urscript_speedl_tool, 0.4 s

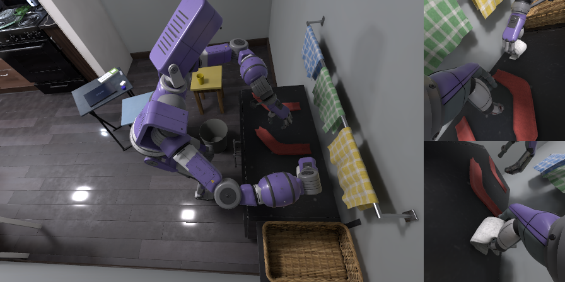R 301 902 352, 35 94 2, 7 -5 100, 19, tips 15 29 125, 21 63 126, 4 63 126, -13 58 122. L 199 828 579, 0 100 0, -86 0 51, 45, tips 15 -17 125, 21 -76 125, 4 -77 125, -13 -77 122. Base. Camera 1750, -13 84 52, 99 15 0

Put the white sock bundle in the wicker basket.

speedl(in_tool([0.009, 0.004, -0.036, 0.02, 0.00, 0.04]), a=5) # right
rq_move(216) # right
set_thumb([0.000, 0.002, 0.000]) # right
set_index([0.000, -0.004, -0.002]) # right
set_middle([0.000, -0.006, 0.000]) # right
set_ring([0.000, -0.003, 0.000]) # right
speedl(in_tool([0.000, 0.000, 0.000, 0.00, 0.00, 0.00]), a=5) # left
rq_move(135) # left
set_thumb([0.000, 0.000, 0.000]) # left
set_index([0.000, 0.000, 0.000]) # left
set_middle([0.000, 0.000, 0.000]) # left
set_ring([0.000, 0.000, 0.000]) # left
set_base([0.000, 0.000, 0.000])
